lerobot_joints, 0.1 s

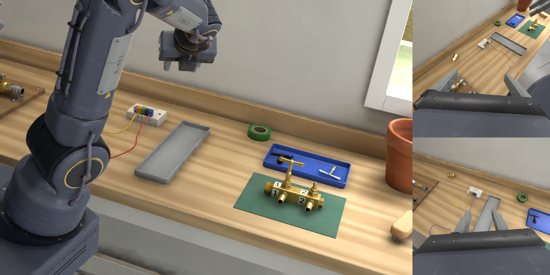R joints 26 -7 19 119 27 32 114, 445 -213 243, 62 38 -68, 54 -84 2, 48. L joints -4 -24 -9 125 18 47 111, 354 204 279, 56 -49 -67, -72 -69 -9, 110. Torso joints 472. Camera -678 -715 697, 84 31 -45, 41 -90 13
{"right_j1.pos": 26.4, "right_j2.pos": -7.1, "right_j3.pos": 18.6, "right_j4.pos": 119.5, "right_j5.pos": 26.9, "right_j6.pos": 32.2, "right_j7.pos": 114.1, "right_grip.pos": 43, "left_j1.pos": -3.5, "left_j2.pos": -24.1, "left_j3.pos": -8.7, "left_j4.pos": 124.8, "left_j5.pos": 18.1, "left_j6.pos": 46.7, "left_j7.pos": 111.1, "left_grip.pos": 100, "t1.pos": 472.0}

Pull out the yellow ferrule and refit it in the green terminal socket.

{"right_j1.pos": 26.7, "right_j2.pos": -2.0, "right_j3.pos": 26.4, "right_j4.pos": 120.8, "right_j5.pos": 13.8, "right_j6.pos": 21.5, "right_j7.pos": 132.6, "right_grip.pos": 43, "left_j1.pos": -3.6, "left_j2.pos": -24.1, "left_j3.pos": -8.7, "left_j4.pos": 124.8, "left_j5.pos": 18.2, "left_j6.pos": 46.7, "left_j7.pos": 111.0, "left_grip.pos": 100, "t1.pos": 472.0}
